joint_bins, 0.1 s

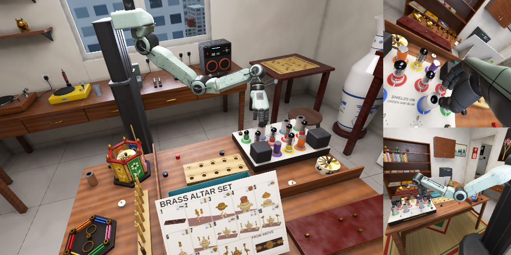R joints 25 46 66 -36 -100 64, 668 -386 182, 0 0 -100, -17 -99 0, 31, tips 19 31 149, 31 81 150, 8 81 150, -13 48 80. Torso joints 598. Base. Camera 312 -1303 818, -2 83 -56, 99 -5 -10

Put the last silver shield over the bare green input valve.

134 128 129 127 126 129 109 128 126 128 128 130 128 128 130 128 128 128 128 128 128 128 128
